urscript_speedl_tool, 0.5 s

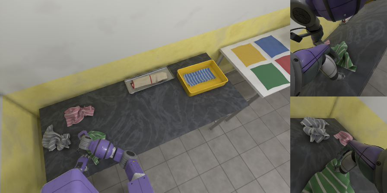R -454 1219 299, 1 100 -1, -64 1 77, 23, tips 15 28 124, 21 67 126, 4 66 126, -13 67 121. L -401 1203 129, 1 100 8, -4 8 -100, 50, tips 15 -14 124, 21 -79 125, 4 -79 125, -12 -80 122. Base. Camera 1308, 0 87 49, 100 0 0

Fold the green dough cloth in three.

speedl(in_tool([0.009, 0.004, 0.085, 0.15, 0.00, 0.15]), a=5) # right
rq_move(193) # right
set_thumb([0.000, 0.000, 0.000]) # right
set_index([0.000, 0.000, 0.000]) # right
set_middle([0.000, 0.000, 0.000]) # right
set_ring([0.000, 0.000, 0.000]) # right
speedl(in_tool([0.020, 0.031, 0.030, 0.02, -0.01, 0.02]), a=5) # left
rq_move(122) # left
set_thumb([0.000, 0.000, 0.000]) # left
set_index([0.000, 0.000, 0.000]) # left
set_middle([0.000, 0.000, 0.000]) # left
set_ring([0.000, 0.000, 0.000]) # left
set_base([0.000, 0.000, 0.000])
